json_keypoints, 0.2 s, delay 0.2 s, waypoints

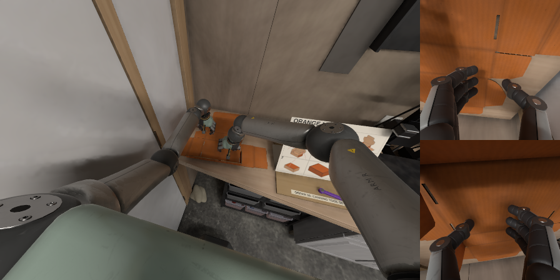R 651 51 28, 32 14 -94, -12 99 11, 58, tips 0 -39 146, 23 41 148, 0 37 146, -23 37 146. L 750 213 47, 24 2 -97, -11 99 -1, 43, tips 0 31 145, 23 -30 147, 0 -29 147, -23 -30 147. Base. Camera 134 22 714, 62 17 -77, 26 -97 0
{"right": {"points": [612.8, 34.7, 140.6, 656.0, 12.8, 24.1, 646.6, 90.1, 32.4], "thumb": [0.0, -38.8, 145.6], "index": [23.0, 41.0, 148.2], "middle": [0.0, 37.3, 146.2], "ring": [-23.0, 37.3, 146.4]}, "left": {"points": [721.6, 211.0, 163.8, 747.1, 244.5, 47.1, 753.8, 181.7, 47.6], "thumb": [0.0, 31.5, 145.1], "index": [23.0, -30.1, 146.6], "middle": [0.0, -29.4, 146.7], "ring": [-23.0, -30.2, 146.7]}, "base": [0.0, 0.0, 0.000]}

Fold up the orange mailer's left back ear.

{"right": {"points": [605.2, 78.7, 145.3, 649.3, 57.6, 28.9, 639.4, 134.8, 37.6], "thumb": [0.0, -38.9, 145.1], "index": [23.0, 37.9, 146.3], "middle": [0.0, 36.9, 146.2], "ring": [-23.0, 36.9, 146.3]}, "left": {"points": [717.1, 211.9, 165.7, 743.6, 237.2, 49.1, 748.6, 190.8, 49.5], "thumb": [0.0, 22.5, 145.1], "index": [23.0, -22.0, 146.9], "middle": [0.0, -20.9, 146.9], "ring": [-23.0, -21.1, 146.9]}, "base": [0.0, -0.3, -0.001]}
